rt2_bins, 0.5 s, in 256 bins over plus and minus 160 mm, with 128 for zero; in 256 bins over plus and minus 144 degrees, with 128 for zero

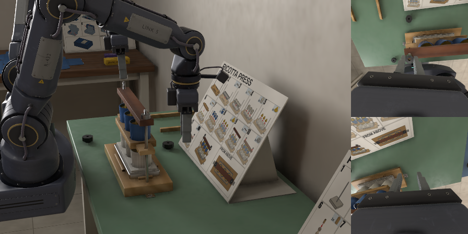R 429 -281 182, 0 0 -100, -21 -98 0, 40. L 348 80 252, 7 -1 -100, -18 -98 0, 21. Base. Camera 61 -1455 645, 26 91 -32, 96 -28 0

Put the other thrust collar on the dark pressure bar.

0 128 128 128 128 128 128 162 128 128 118 128 128 128 227 128 128 128
